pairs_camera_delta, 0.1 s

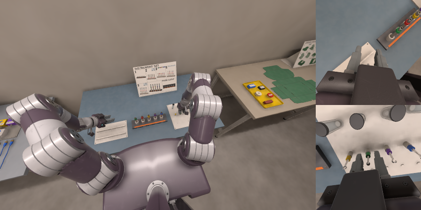R 215 63 959, 0 55 84, 97 -19 12, 29. L -350 99 782, 41 -5 91, 80 50 -33, 34. Base. Camera 890, 0 -54 -84

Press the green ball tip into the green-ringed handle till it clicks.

R: position x=+0 y=+7 z=+10 rotation rx=+0.3 ry=+0.0 rz=+0.0 | L: position x=+0 y=+0 z=+0 | base forward=+0 left=+0 turn_left=+0.0
